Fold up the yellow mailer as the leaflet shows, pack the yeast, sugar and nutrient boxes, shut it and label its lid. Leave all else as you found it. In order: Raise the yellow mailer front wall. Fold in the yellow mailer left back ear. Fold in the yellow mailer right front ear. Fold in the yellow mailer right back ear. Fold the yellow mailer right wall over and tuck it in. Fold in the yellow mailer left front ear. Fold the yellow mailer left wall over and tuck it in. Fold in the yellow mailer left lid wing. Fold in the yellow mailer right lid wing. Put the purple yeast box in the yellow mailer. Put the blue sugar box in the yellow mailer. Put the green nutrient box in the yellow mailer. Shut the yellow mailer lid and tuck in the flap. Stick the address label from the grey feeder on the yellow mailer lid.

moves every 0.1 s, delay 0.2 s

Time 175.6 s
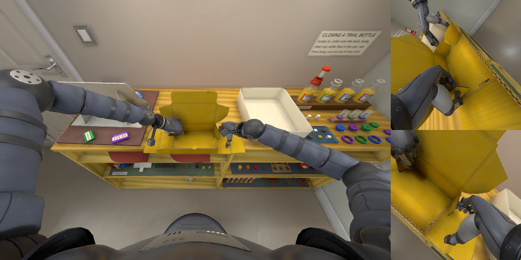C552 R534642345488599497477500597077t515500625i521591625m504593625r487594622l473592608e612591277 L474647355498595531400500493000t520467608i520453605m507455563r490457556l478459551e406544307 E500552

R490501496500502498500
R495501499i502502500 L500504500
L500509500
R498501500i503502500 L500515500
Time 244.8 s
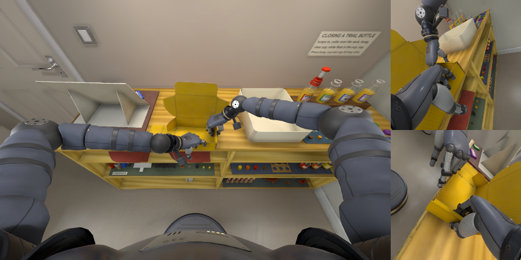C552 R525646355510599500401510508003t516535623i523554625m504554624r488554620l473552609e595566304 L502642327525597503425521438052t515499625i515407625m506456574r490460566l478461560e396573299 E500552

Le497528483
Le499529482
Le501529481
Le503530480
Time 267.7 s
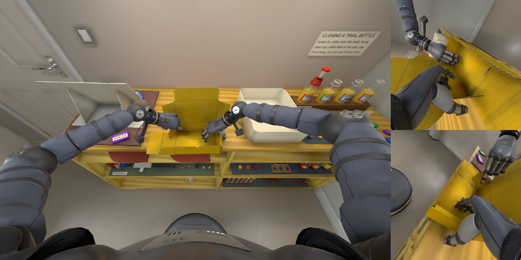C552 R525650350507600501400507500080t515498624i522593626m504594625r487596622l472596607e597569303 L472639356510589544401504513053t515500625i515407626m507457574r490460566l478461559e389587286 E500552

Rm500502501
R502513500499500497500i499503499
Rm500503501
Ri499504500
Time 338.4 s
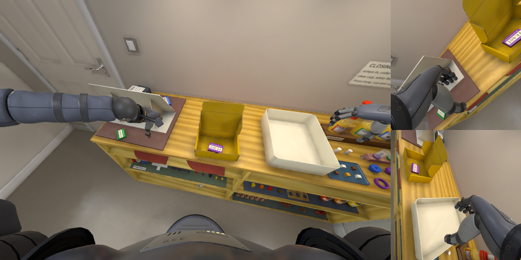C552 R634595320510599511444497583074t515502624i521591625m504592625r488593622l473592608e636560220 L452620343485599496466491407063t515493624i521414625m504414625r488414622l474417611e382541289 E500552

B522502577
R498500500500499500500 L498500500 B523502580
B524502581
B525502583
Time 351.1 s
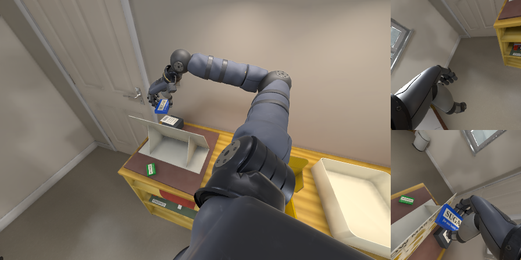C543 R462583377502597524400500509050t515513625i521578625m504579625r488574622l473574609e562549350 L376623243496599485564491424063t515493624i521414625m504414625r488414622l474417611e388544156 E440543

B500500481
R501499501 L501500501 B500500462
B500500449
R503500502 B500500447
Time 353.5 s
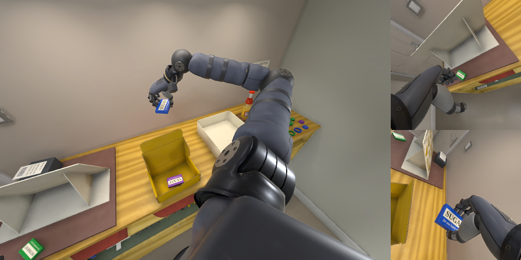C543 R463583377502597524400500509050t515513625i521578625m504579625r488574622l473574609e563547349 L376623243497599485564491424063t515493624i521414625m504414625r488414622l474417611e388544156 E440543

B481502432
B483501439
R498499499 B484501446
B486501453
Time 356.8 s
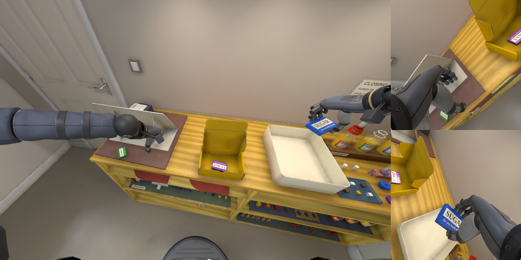C546 R612582333522597510458500591050t515513624i521578625m504579625r488574622l473574609e637548233 L452622341486599496466491407063t515493624i521414625m504414625r488414622l474417611e382543288 E500546

R481514498500502500500
R464527497500505500500
R455534496500506500500
R454535497500505500500
R454535497500505500500
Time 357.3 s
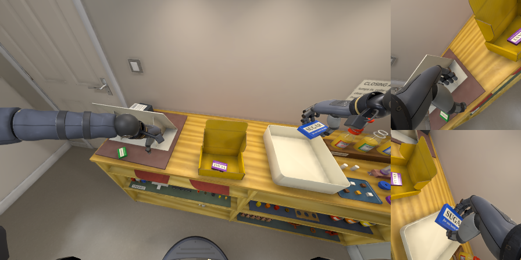C546 R602590333522597509462500593050t515513624i521578625m504579625r488574622l473574609e637556238 L452622342485599496466491407063t515493624i521414625m504414625r488414622l474417611e382543288 E500546

R455535496500506500500
R455534496500506500500
R454534496500505500500
R454534496500505500500
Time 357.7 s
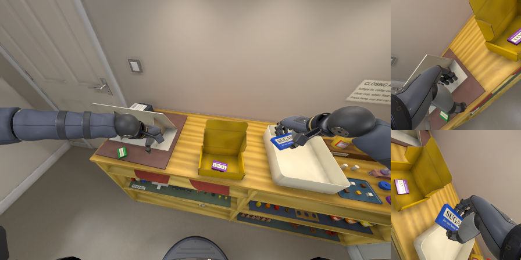C546 R585603331523597507469500595050t515513624i521578625m504579625r488574622l473574609e634571246 L452622341485599496466491407063t515493624i521414625m504414625r488414622l474417611e382543288 E500546

R454534497500506500500t500512499i500492499m499495499
R455534497500506500500
R455534496500505500500
R455535496500505500500
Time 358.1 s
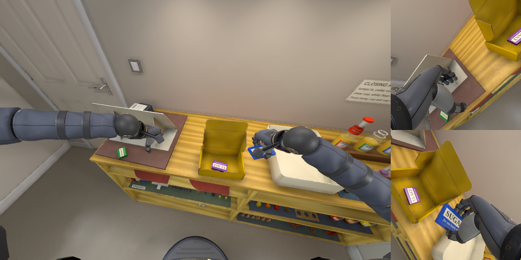C546 R563620330523597505478500598050t515513624i521578625m504578625r488574622l473574609e620596261 L452622341485599496466491407063t515493624i521414625m504414625r488414622l474417611e383543288 E500546

R455534496500505500500
R456534497500505500500
R459533500500505500500
R469530509500504500500e469516510
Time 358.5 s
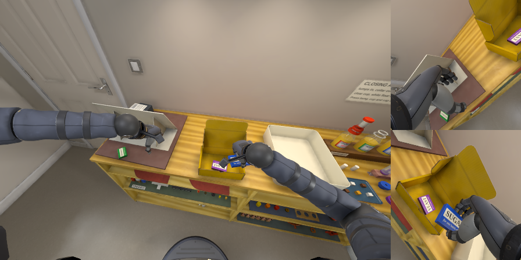C546 R544634328524597503486500599050t515513624i521578625m503578625r488573622l473574609e603611267 L452622341485599496466491407063t515493624i521414625m504414625r488414622l474417611e383543288 E500546

R480526519500503500500e478508511
R493521530
R501517535
R504510524
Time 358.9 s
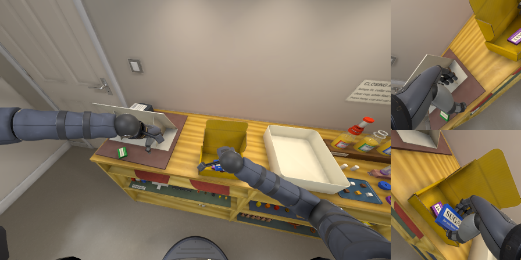C546 R532647333524597501492501600050t515513624i521578625m503578625r488573622l473574609e592616271 L453622341486599496466491407063t515493624i521414625m504414625r488414622l474417611e383543288 E500546

R502503509
hold
R500499499501500500500
hold
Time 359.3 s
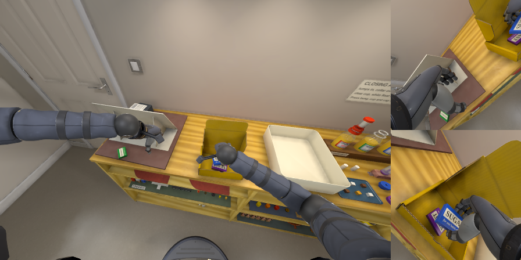C546 R533651342524597501492501600050t515513624i521578625m503578625r488573622l473574609e591615273 L452622341486599496466491407063t515493624i521414625m504414625r488414622l474417611e382543287 E500546

R500500500
R500501501
R500511501
R500521502
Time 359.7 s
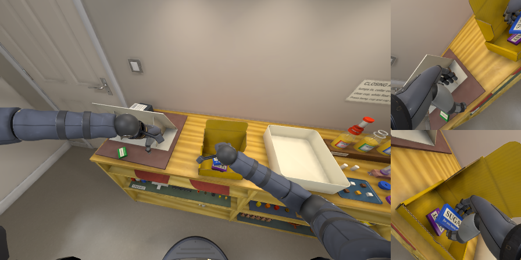C546 R533651342524597502492500600050t515513624i521578625m503578625r488573622l473574609e591615273 L452622341486599496466491407063t515493624i521414625m504414625r488414622l474417611e383543288 E500546

R501526502
R501526502
R500522501
R500518501t499513499m501496499r500498500
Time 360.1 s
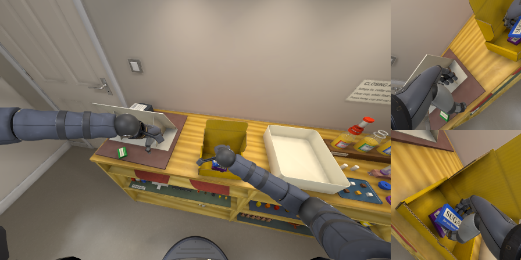C546 R533659343524597502492500600050t515513624i521578625m503578625r488573622l473574609e590618270 L452622341486599496466491407063t515493624i521414625m504414625r488414622l474417611e383543288 E500546

R500514501
R500510500
R500505500
hold
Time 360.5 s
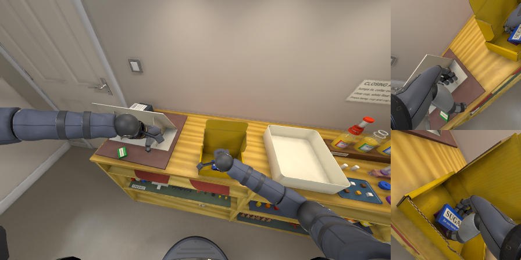C546 R533666343524597502492500600050t515513625i521578625m504578625r488573622l473574609e589619269 L452622341486599496466491407063t515493624i521414625m504414625r488414622l474417611e383543288 E500546

hold
hold
R500500500500500500500
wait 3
R500500500
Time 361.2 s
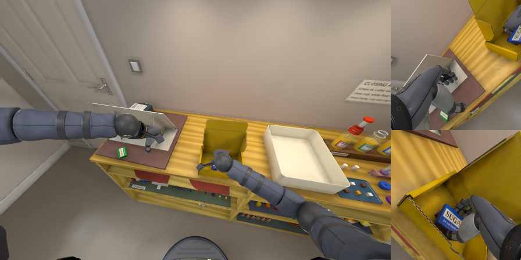C546 R533667343524597502491500600050t514513625i521577625m504578625r488574622l473574609e589619269 L452622341486599496466491407063t515493624i521414625m504414625r488414622l474417611e383543288 E500546

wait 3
Rt501509499i500495499m500497499 L482504506500506499500t500501500i500499500m500499500r500499500l499495499
R500497500t500503500i500499500m500499500r500499500 L465509511501512499500
R500480499t500499500i500501500m500501500r500501500l500501500 L455512513501514498500
R499461497t500498500i500502500m500503500r500503500l500503500 L455512513501514498500l499497499e481511475
R499454490t500497500i500503500m500504500r500504500l500504500 L456511514501514498500l500498499e484509477
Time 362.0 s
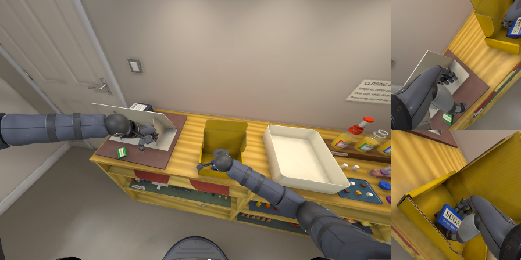C546 R533664343524597502492500600052t515511625i521578625m504579625r488573622l473574609e589619269 L441625345487599498453492412065t515493624i521414625m504414625r488413622l473413610e376545280 E500546

R500458479499500500500t500496500i500505500m500504500r500506500l500506500 L458511514501514498500
R508468467499498502500t500495500i500507500m500506500r500512500l500510500e519494491 L458510514502514499500l500497499
R519476460499496504500t500497500 L457510514502515499500l499496499
R541486465497492508500 L457511513501515499500
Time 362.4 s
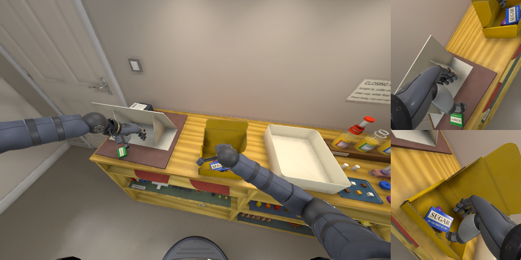C546 R533647337523597503491499600059t515508625i521582625m504583625r488579622l473580609e591616271 L425629351490599501438495422065t515493624i521414625m504413625r488413622l473414610e372547274 E500546

R560491477496488512500 L458511513501515499500l499498499
R569493488496485513500t500501500l500501500 L459510513501515498500
R569494495497483511500t500496500i500505500m500505500r500504500l500505499 L459510514501514498500
R563494505498481507500t500492500i500509500m500509500r500509500l500509497 L460510514502514499500
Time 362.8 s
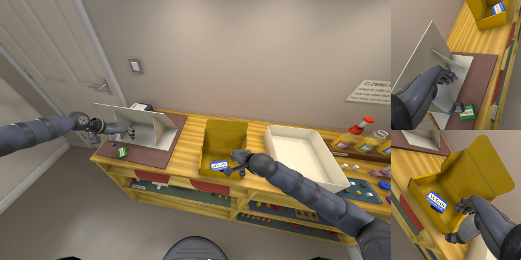C546 R551642325511599501477501597066t515506625i521587625m504587625r488588622l473587609e614607256 L406634357492600505423497436065t515493624i521414625m504413625r488413622l472411609e370554271 E500546

R557493513498480505500l500508497 L461511513502513499500
R553493519499480503500m500505500 L472508509501509499500
R551495522500480501500 L488504505
R547496521500480500500
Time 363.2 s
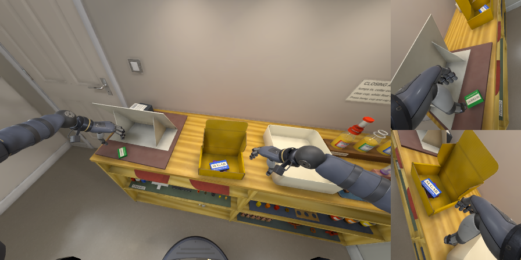C546 R580639328501600499448501585082t515498625i521595625m504595625r488596622l473596606e635574242 L390639363497600508412501453065t515493624i521414625m504413625r488413622l472411609e374563277 E500546

R530497512500486501500 L501499499
R510498504
hold
hold
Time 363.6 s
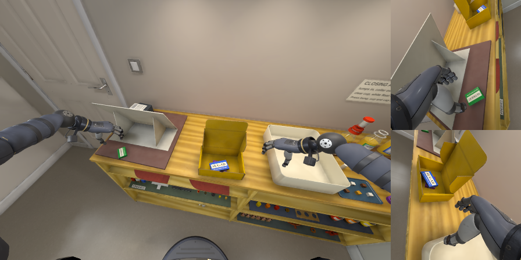C546 R592638334499600500432500574083t514498625i521595625m504596625r488596622l473597606e633574244 L389639363496600508412500453065t515493624i521414625m504413625r488413622l472411609e374564277 E500546

hold
hold
R501501500
L501499500
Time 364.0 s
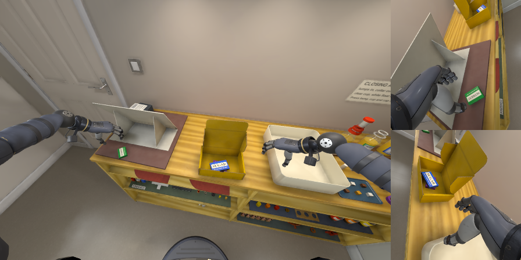C546 R592638334500600500432500574083t514498625i521595625m504596625r488596622l473597606e634574244 L389639363496600508412500453065t515493624i521414625m504413625r488413622l472411609e374564277 E500546

hold
hold
hold
hold
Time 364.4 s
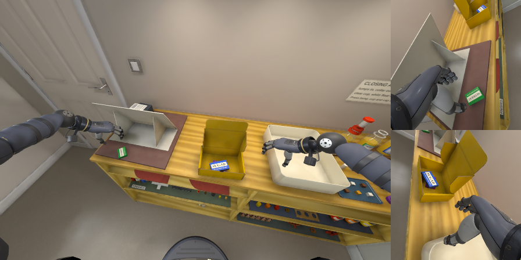C546 R592638334500600500432500574083t514498625i521595625m504596625r488596622l473597606e634574244 L389639363496600508412500453065t515493624i521414625m504413625r488413622l472411609e374563277 E500546

L499518502i500499500m500499500r500499500e506508507
L497536503e512518511
L497545502
L498542501
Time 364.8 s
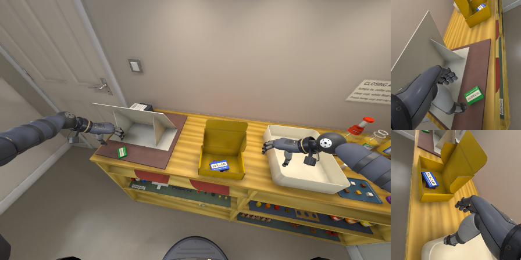C546 R592638334500600500432500574083t514498625i521595625m504596625r488596622l473597606e634574244 L388646364496600508412500453066t515493624i521413625m504413625r488412622l472411609e377567280 E500546

L500538500
L500533500
L500528500e517524506
L500523499e514520504
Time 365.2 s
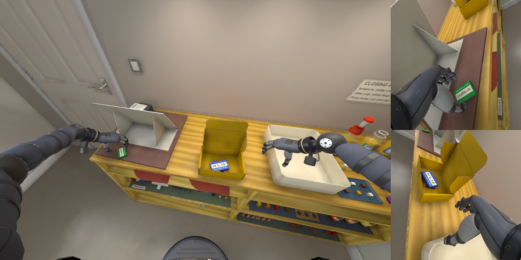C546 R592638334500600500432500574083t514498625i521595625m504596625r488596622l473597606e634574244 L388662364496600508412500453066t515493624i521413625m504413625r488412622l472411609e384578285 E500546

L500514499e509511502
hold
hold
Lt500495500i500505500m500504500r500504500l500506500
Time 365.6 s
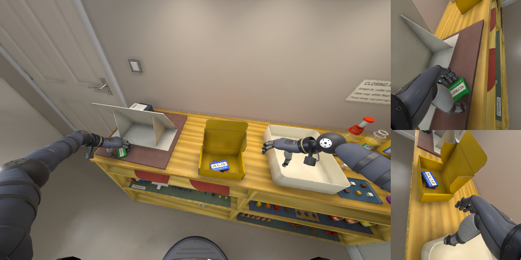C546 R592638334500600500432500574083t514498625i521595625m504596625r488596622l473597606e634575244 L388669363496600508412500453066t515493624i521413625m504413625r488412622l472411609e388584286 E500546

Lt500494500i500506500m500505500r500505500
Lt500494500i500506500m500505500r500505500l500506500
Lt500495500i500505500m500505500r500505500l500506500
Lt500496500i500505500m500505500r500505500l500506500
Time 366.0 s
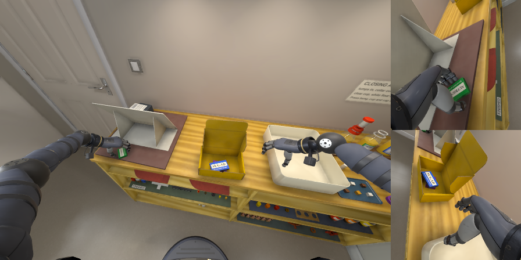C546 R592638334500600500432500574083t514498625i521595625m504596625r488596622l473597606e634575244 L388669364496600508412500453056t515488624i521418625m504417625r488417622l472417609e388584286 E500546

Lt500496500i500505500m500505500r500505500l500506500
Lt500496500i500505500m500505500r500505500l500506500
Lt500496500i500504500m500505500r500505500l500506500
Lt500496500i500504500m500505500r500505500l500506500
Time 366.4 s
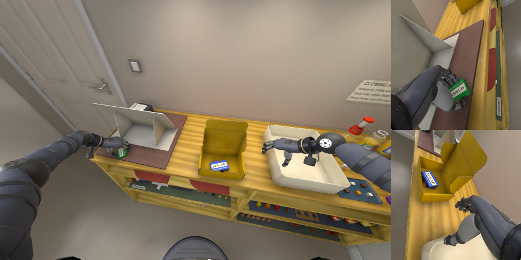C546 R592638334500600500432500574083t514498625i521595625m504596625r488596622l473597606e634575244 L388669364496600508412500453045t515484624i521424625m504423625r488423622l472425609e388584286 E500546

Lt500499500i501500500m501500500r500505500l500501500
Lt500495500i500501500m500500499
Lt500490498i500503499m500501499r500501500
Lt500488498i500505499m500503499r500502499
hold
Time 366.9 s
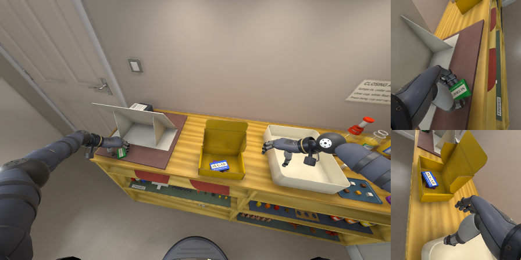C546 R592638334500600500432500574083t514498625i521595625m504596625r488596622l473597606e634575244 L388669364496600508412500453043t515483625i521425625m504425625r488427622l472428609e388584286 E500546

Lt500489499i500507500m500505500l500501500
Lr500501500
Li500507499
Lt500489498i500506499
hold
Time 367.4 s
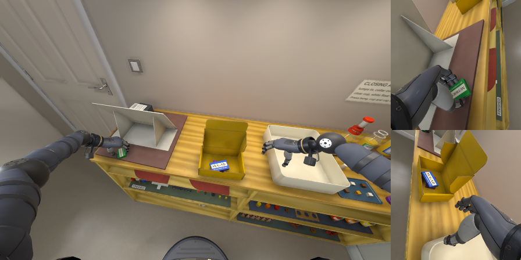C546 R592638334500600500432500574083t514498625i521595625m504596625r488596622l473597606e634575244 L388669364496600508412500453041t516482624i521426626m504425626r488427621l472429609e388584286 E500546

L499501500
hold
L499501500
hold
hold
